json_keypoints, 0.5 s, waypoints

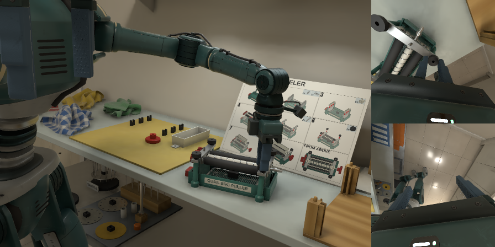R 302 -373 1243, 0 0 -100, 0 -100 0, 110. L 553 164 955, -1 0 -100, 18 -98 0, 26. Base. Camera 481 -707 1304, -14 95 -28, 99 16 4
{"right": {"points": [302.5, -372.5, 1363.1, 302.5, -307.8, 1243.0, 302.5, -437.8, 1243.3]}, "left": {"points": [553.4, 164.3, 1075.0, 556.8, 142.0, 954.9, 548.5, 186.9, 955.1]}, "base": [0.0, 0.0, 0.000]}

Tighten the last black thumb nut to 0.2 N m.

{"right": {"points": [303.2, -372.5, 1362.9, 303.2, -307.7, 1242.8, 303.2, -437.7, 1243.0]}, "left": {"points": [554.7, 163.6, 1075.1, 547.6, 157.7, 955.0, 563.1, 170.3, 955.1]}, "base": [0.2, 0.0, 0.000]}
